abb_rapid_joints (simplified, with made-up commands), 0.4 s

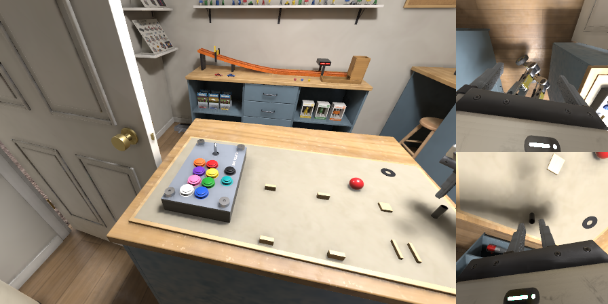R joints 76 113 -82 96 95 -84 -111, 222 -607 74, 0 0 -100, 100 7 0, 28. L joints 113 95 -82 133 -70 113 -92, 250 359 195, 0 0 -100, 71 -70 0, 110. Torso joints 389. Base. Camera 122 -29 418, 76 -27 -59, -34 -94 0
T_ROB_R: MoveAbsJ [75.5,113.3,-81.9,96.2,94.9,-84.2,-111.1], v10, fine, tool0;
T_ROB_R: g_MoveTo 28.0;
T_ROB_L: MoveAbsJ [113.2,95.1,-82.4,133.0,-69.6,113.3,-92.5], v10, fine, tool0;
T_ROB_L: g_MoveTo 110.0;
Set_torso [389.1];
Set_base [0.0,0.0,0.0];

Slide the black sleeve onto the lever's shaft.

T_ROB_R: MoveAbsJ [74.4,112.6,-86.5,96.0,94.7,-78.6,-111.0], v80, fine, tool0;
